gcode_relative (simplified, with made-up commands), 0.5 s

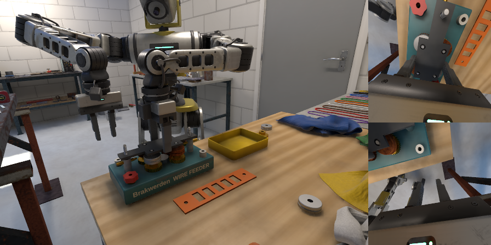R 442 -173 112, 0 0 -100, 50 -87 0, 33. L 498 -12 99, 0 0 -100, 86 51 0, 65. Base. Camera 1008 39 327, -95 3 -32, 5 100 -5

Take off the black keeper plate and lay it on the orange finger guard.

T1 G91 G1 X-0.8 Y0.5 Z-0.2
T2 G91 G1 X20.2 Y35.2 Z41.8 A0.0 B0.0 C0.0 S55.4
